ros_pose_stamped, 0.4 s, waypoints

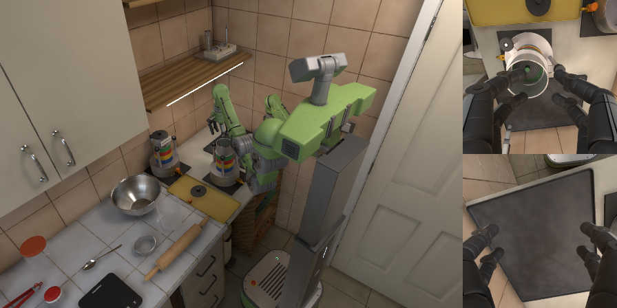R 444 -295 190, 0 0 -100, 8 100 0, 105, tips 19 -61 146, 18 61 146, -18 61 147, -18 -61 147. L 543 34 338, 8 1 -100, 99 8 8, 34, tips 18 25 147, 18 -25 146, -18 -25 147, -18 25 146. Base. Camera -390 875 1221, 54 -55 -63, -71 -71 0
right_pose: {position: {x: 0.4445, y: -0.2954, z: 0.1898}, orientation: {x: -0.039, y: -0.999, z: 0.002, w: 0.001}}
right_gripper: {position: 0.1054}
right_thumb: {thumb_x: 0.0188, thumb_y: -0.0608, thumb_z: 0.1463}
right_index: {index_x: 0.0184, index_y: 0.0606, index_z: 0.1465}
right_middle: {middle_x: -0.0184, middle_y: 0.0610, middle_z: 0.1472}
right_ring: {ring_x: -0.0184, ring_y: -0.0610, ring_z: 0.1468}
left_pose: {position: {x: 0.5429, y: 0.0335, z: 0.3378}, orientation: {x: 0.678, y: 0.734, z: 0.028, w: 0.026}}
left_gripper: {position: 0.0345}
left_thumb: {thumb_x: 0.0185, thumb_y: 0.0252, thumb_z: 0.1467}
left_index: {index_x: 0.0184, index_y: -0.0252, index_z: 0.1465}
left_middle: {middle_x: -0.0184, middle_y: -0.0247, middle_z: 0.1467}
left_ring: {ring_x: -0.0184, ring_y: 0.0252, ring_z: 0.1465}
base: {forward: 0.0000, left: 0.0000, turn_left: 0.000}

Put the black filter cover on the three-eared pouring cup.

right_pose: {position: {x: 0.4445, y: -0.2954, z: 0.1898}, orientation: {x: -0.039, y: -0.999, z: 0.002, w: 0.002}}
right_gripper: {position: 0.1056}
right_thumb: {thumb_x: 0.0184, thumb_y: -0.0612, thumb_z: 0.1462}
right_index: {index_x: 0.0184, index_y: 0.0609, index_z: 0.1473}
right_middle: {middle_x: -0.0184, middle_y: 0.0614, middle_z: 0.1471}
right_ring: {ring_x: -0.0184, ring_y: -0.0617, ring_z: 0.1467}
left_pose: {position: {x: 0.5616, y: 0.1151, z: 0.2847}, orientation: {x: 0.389, y: 0.919, z: 0.033, w: 0.055}}
left_gripper: {position: 0.0346}
left_index: {index_x: 0.0184, index_y: -0.0255, index_z: 0.1457}
left_middle: {middle_x: -0.0184, middle_y: -0.0245, middle_z: 0.1464}
left_ring: {ring_x: -0.0184, ring_y: 0.0254, ring_z: 0.1464}
base: {forward: 0.0001, left: 0.0000, turn_left: 0.000}
